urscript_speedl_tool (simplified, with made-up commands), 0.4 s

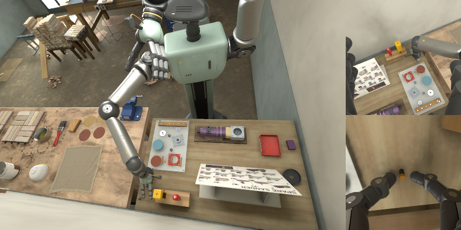R -360 1068 167, -2 100 -7, -12 -7 -99, 18, tips 0 -19 145, 23 102 129, 0 17 146, -23 102 129. L -177 380 394, -34 61 -71, -83 15 53, 126, tips 0 76 145, 23 -74 147, 0 -74 147, -23 -74 147. Base. Camera 1087, -18 85 49, 98 21 0

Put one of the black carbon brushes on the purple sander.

right: speedl(in_tool([0.000, 0.001, 0.001, 0.00, 0.00, 0.00]), a=5)
right: rq_move(247)
right: set_thumb([0.000, 0.013, 0.000])
right: set_index([0.000, 0.000, 0.000])
right: set_middle([0.000, -0.012, 0.000])
right: set_ring([0.000, 0.000, 0.000])
left: speedl(in_tool([0.000, 0.000, 0.000, 0.00, 0.00, 0.00]), a=5)
left: rq_move(0)
left: set_thumb([0.000, 0.000, 0.000])
left: set_index([0.000, 0.000, 0.000])
left: set_middle([0.000, 0.000, 0.000])
left: set_ring([0.000, 0.000, 0.000])
set_base([0.000, 0.000, 0.000])
